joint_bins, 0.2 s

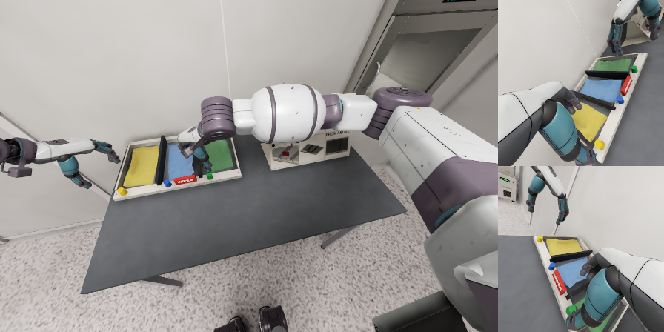R joints 97 37 -86 121 48 -65 55, 613 61 181, 0 5 -100, 81 59 3, 90, tips 22 3 153, 30 114 155, 6 113 155. L joints 56 75 -36 114 78 -56 -3, 644 383 190, 3 2 -100, -82 57 -2, 90, tips 21 -3 153, 30 -113 155, 6 -113 155. Torso joints 486. Base. Head -15 52. Camera 185 -20 643, 60 -16 -78, -26 -97 0

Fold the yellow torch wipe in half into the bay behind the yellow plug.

133 142 128 146 125 110 151 193 128 128 128 128 128 128 128 128 128 122 146 132 148 118 132 168 194 128 128 128 128 128 128 128 128 128 127 128 128 128 128 128
